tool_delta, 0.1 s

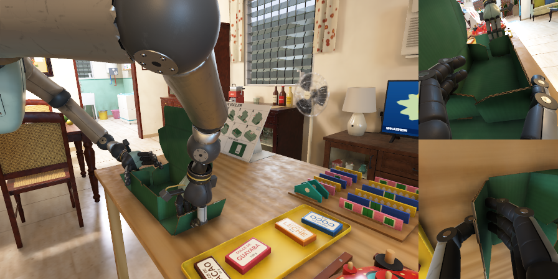R -63 372 583, -19 95 26, -55 -32 77, 0, tips 0 -12 144, 23 4 146, 0 3 146, -23 3 147. L -250 329 850, 67 11 -74, -73 32 -61, 103, tips 0 80 143, 23 -42 147, 0 -41 146, -23 -57 145. Base. Camera 411, -1 25 97, 100 4 0

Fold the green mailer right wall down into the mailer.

R500501498502500500501t500521489i500489494m500487494r500487494 L491504498500499494497t500496502i500500500m500500500r500514501 B500500500
